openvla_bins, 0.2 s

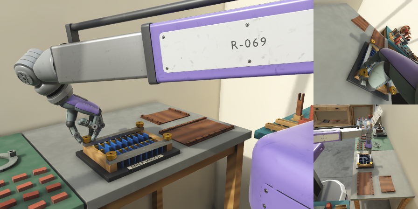R -192 88 736, 0 96 28, 82 -16 54, 18, tips 14 30 121, 24 63 123, 6 64 122, -8 28 64, -17 31 57. Base. Camera 337, -1 -96 -27

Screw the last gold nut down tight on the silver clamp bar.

128 128 129 128 116 125 52 128 126 128 128 129 128 128 129 128 128 128 129 128 128 128 128 128 128
